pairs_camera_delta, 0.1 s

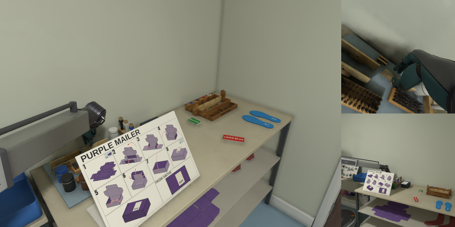R -392 141 1057, 2 89 45, -68 -32 66, 17, tips 15 32 122, 24 64 123, 7 64 123, -9 31 78, -18 33 70. Base. Camera 675, -2 -89 -46

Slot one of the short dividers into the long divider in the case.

position x=+0 y=+14 z=+7 grip=-1 thumb thumb_x=+0 thumb_y=+1 thumb_z=+0 index index_x=+0 index_y=+0 index_z=+0 ring ring_x=+0 ring_y=+0 ring_z=-1 little little_x=+1 little_y=+0 little_z=+0
